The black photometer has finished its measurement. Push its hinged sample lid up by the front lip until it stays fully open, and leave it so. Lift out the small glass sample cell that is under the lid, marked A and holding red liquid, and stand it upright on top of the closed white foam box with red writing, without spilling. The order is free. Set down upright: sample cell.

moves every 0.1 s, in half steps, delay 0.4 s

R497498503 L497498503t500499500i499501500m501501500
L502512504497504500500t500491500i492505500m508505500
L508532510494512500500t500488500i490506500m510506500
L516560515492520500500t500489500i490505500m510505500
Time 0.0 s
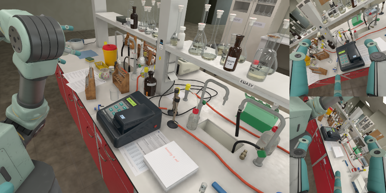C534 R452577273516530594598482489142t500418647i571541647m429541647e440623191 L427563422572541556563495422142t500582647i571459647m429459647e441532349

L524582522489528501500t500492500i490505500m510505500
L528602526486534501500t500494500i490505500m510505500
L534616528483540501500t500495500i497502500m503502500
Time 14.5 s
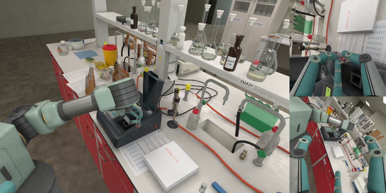C534 R452577273516530594598482489142t500418647i571541647m429541647e440623191 L503658425575567503470537412018t500521646i509495642m483490647e486584368

L597534415500524497500e501552425
L594536418501522499500
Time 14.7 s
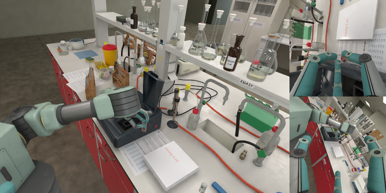C534 R452577273516530594598482489142t500418647i571541647m429541647e440623191 L511659418575566498465537414018t500521646i509495641m483490647e486587360

L587540422501520499500
L576546431500516500500
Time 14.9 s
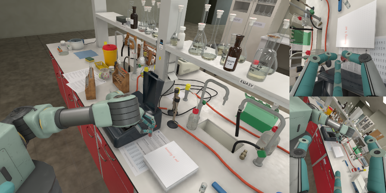C534 R452577273516530594598482489142t500418647i571541647m429541647e440623191 L521662409575566492458537417018t500521646i509495641m483490647e487591353

L557552446499510499500
L539556463
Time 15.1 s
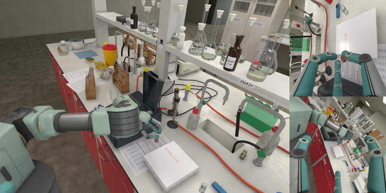C534 R452577273516530594598482489142t500418647i571541647m429541647e440623191 L528665404575565488454538419018t500521646i509495641m483490647e487595347

L522552479
L511544491
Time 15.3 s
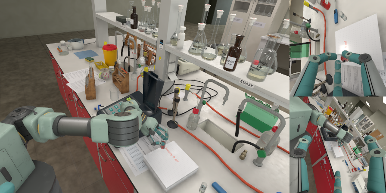C534 R452577273516530594598482489142t500418647i571541647m429541647e440623191 L535668397574565484450538422018t500521646i509495641m483490647e487600343

L503532497
L500522500
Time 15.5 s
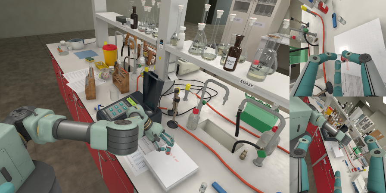C534 R452577273516530594598482489142t500418647i571541647m429541647e440623191 L540673392573565482447538424018t500521646i509495641m483490647e487604341

hold
hold
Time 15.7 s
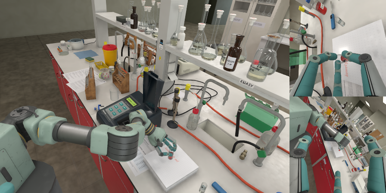C534 R452577273516530594598482489142t500418647i571541647m429541647e440623191 L542677391574565481447538424018t500521646i509495641m483490647e487608340

hold
hold
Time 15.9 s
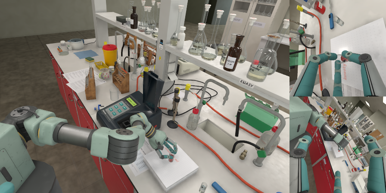C534 R452577273516530594598482489142t500418647i571541647m429541647e440623191 L543680390574565481447538424018t500521646i509495641m483490647e487610340

hold
L497500503
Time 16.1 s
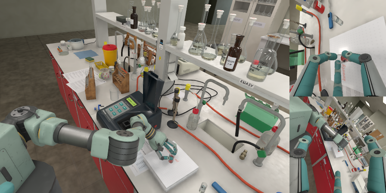C534 R452577273516530594598482489142t500418647i571541647m429541647e440623191 L543681390574565481448538424018t500521646i509495641m483490647e487610340

L496500504
hold
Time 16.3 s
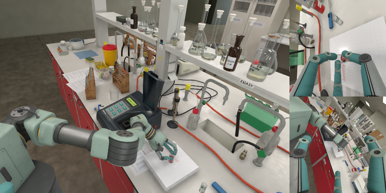C534 R452577273516530594598482489142t500418647i571541647m429541647e440623191 L543681390574565481448538424018t500521646i509495641m483490647e487610340

hold
hold
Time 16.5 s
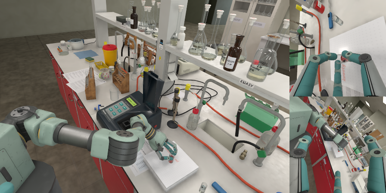C534 R452577273516530594598482489142t500418647i571541647m429541647e440623191 L543681390574565481448538424018t500521646i509495641m483490647e487610340

Lt500494498m507508496
Lt500498499m502503499
